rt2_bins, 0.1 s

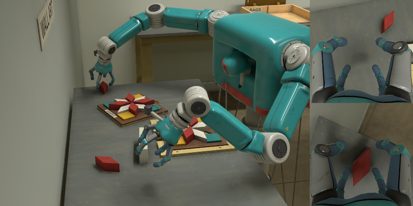R 539 -529 47, 9 -39 -92, -82 49 -29, 76, tips 0 -45 123, 44 0 123, 0 44 123, -44 0 123. L 597 311 136, 58 -27 -77, 20 -87 46, 75, tips 0 45 123, 44 0 123, 0 -44 123, -44 0 123. Base. Camera 929 1269 759, -31 -85 -42, -93 35 -2

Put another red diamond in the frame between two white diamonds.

0 128 128 128 128 128 128 124 128 128 128 128 128 128 128 128 128 128 128 128 128 128 128 128 128 128 101 128 128 128 128 128 128 128 128 128 128 128 128 128 128 128
